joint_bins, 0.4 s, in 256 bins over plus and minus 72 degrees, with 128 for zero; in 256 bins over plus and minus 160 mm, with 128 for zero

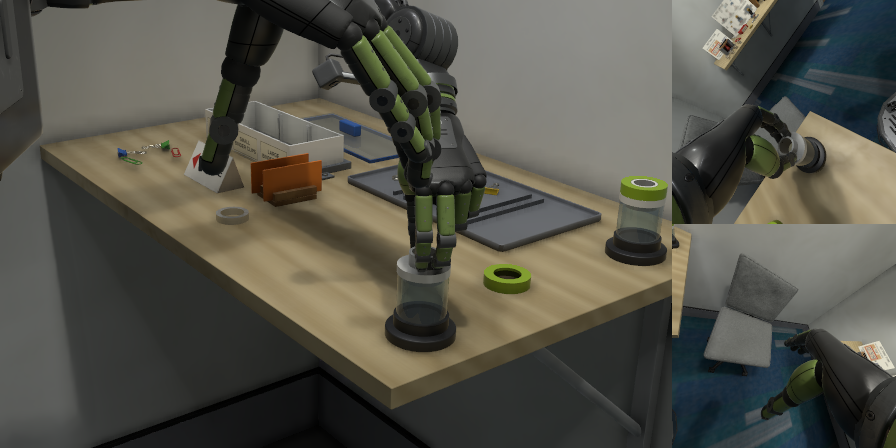R joints 84 72 -49 128 -100 97 -129, 398 -291 316, 0 0 -100, 100 0 0, 96, tips 15 -12 123, 21 106 124, 4 106 125, -13 107 122, -28 104 102. L joints 87 39 -99 91 109 -48 -37, 498 79 99, 1 0 -100, -18 98 0, 23, tips 17 -30 124, 23 -68 125, 6 -67 125, -10 -43 56, -22 -42 51. Torso joints 406. Base. Camera 416 -818 481, -1 93 -37, 100 1 0

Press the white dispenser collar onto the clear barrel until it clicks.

128 128 128 128 128 128 128 255 128 128 128 128 128 128 128 128 128 128 128 128 128 128 128 129 128 128 128 128 127 129 20 127 128 128 128 128 128 128 128 128 128 128 128 128 128 128 128 128 128 128
